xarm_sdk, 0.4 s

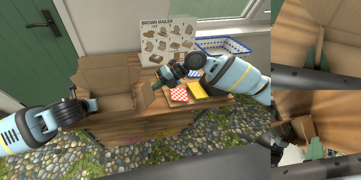R 509 -149 88, 5 68 -73, -1 -73 -68, 0. L 528 151 26, 66 -2 -75, -2 -100 1, 9. Base. Head -10 50. Camera 206 -14 473, 63 -11 -77, -18 -98 0
right.set_servo_cartesian([509.3, -149.5, 88.1, -137.1, -1.7, -2.6])
right.set_gripper_position(0)
left.set_servo_cartesian([528.1, 151.3, 25.6, 179.2, -41.2, -0.7])
left.set_gripper_position(70)
base.move(0.0, 0.0, 0.0)
head.move(-10.2, 50.5)

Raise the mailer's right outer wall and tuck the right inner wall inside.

right.set_servo_cartesian([518.3, -95.8, 98.5, -137.8, -13.1, -2.9])
right.set_gripper_position(399)
left.set_servo_cartesian([528.2, 152.0, 22.7, 179.4, -41.7, -0.9])
left.set_gripper_position(0)
base.move(-0.1, -0.1, 0.0)
head.move(-10.1, 50.3)
